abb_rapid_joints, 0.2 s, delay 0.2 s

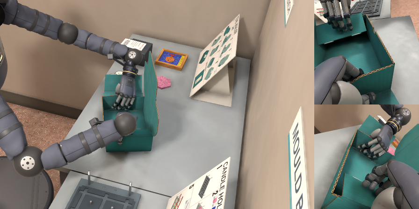R joints 35 36 -21 85 86 -85 -60, 543 -213 830, 4 19 -98, 17 97 19, 50, tips 15 11 125, 21 74 125, 4 78 125, -12 72 122, -27 74 109. L joints 60 12 -60 51 100 -82 -52, 542 8 785, -40 -8 -91, -6 100 -6, 0, tips 16 -39 123, 21 -52 125, 4 -52 125, -12 -50 121, -27 -67 109. Torso joints 630. Base. Camera 375 -1282 1838, 21 76 -62, 98 -18 11
T_ROB_R: MoveAbsJ [35.0,36.4,-21.1,85.4,86.3,-84.6,-60.2], vmax, fine, tool0;
T_ROB_R: g_MoveTo 49.9;
T_ROB_R: Set_thumb [15.1,10.8,124.7];
T_ROB_R: Set_index [21.1,73.6,125.3];
T_ROB_R: Set_middle [3.7,77.9,125.2];
T_ROB_R: Set_ring [-12.4,71.9,121.6];
T_ROB_R: Set_little [-27.3,73.9,109.3];
T_ROB_L: MoveAbsJ [60.0,12.2,-60.4,50.9,100.0,-81.9,-51.8], vmax, fine, tool0;
T_ROB_L: g_MoveTo 0.0;
T_ROB_L: Set_thumb [15.7,-39.1,123.5];
T_ROB_L: Set_index [21.0,-52.4,125.0];
T_ROB_L: Set_middle [3.6,-51.8,125.3];
T_ROB_L: Set_ring [-11.7,-50.5,121.2];
T_ROB_L: Set_little [-27.3,-66.5,108.7];
Set_torso [629.7];
Set_base [0.0,0.0,0.0];

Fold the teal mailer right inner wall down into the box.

T_ROB_R: MoveAbsJ [39.6,35.5,-28.4,85.2,78.2,-87.8,-56.6], vmax, fine, tool0;
T_ROB_R: g_MoveTo 32.5;
T_ROB_R: Set_thumb [15.5,24.5,123.6];
T_ROB_R: Set_index [20.8,66.9,125.0];
T_ROB_R: Set_middle [4.1,72.8,125.2];
T_ROB_R: Set_ring [-12.4,70.7,121.6];
T_ROB_R: Set_little [-27.3,70.2,109.3];
T_ROB_L: MoveAbsJ [59.8,11.5,-60.6,48.8,100.1,-82.4,-52.2], vmax, fine, tool0;
T_ROB_L: Set_thumb [14.7,-54.1,118.5];
T_ROB_L: Set_index [20.7,-48.7,123.7];
T_ROB_L: Set_middle [4.6,-45.8,122.3];
T_ROB_L: Set_ring [-10.8,-43.3,117.2];
T_ROB_L: Set_little [-26.9,-66.5,108.7];
Set_base [-0.1,0.0,0.0];
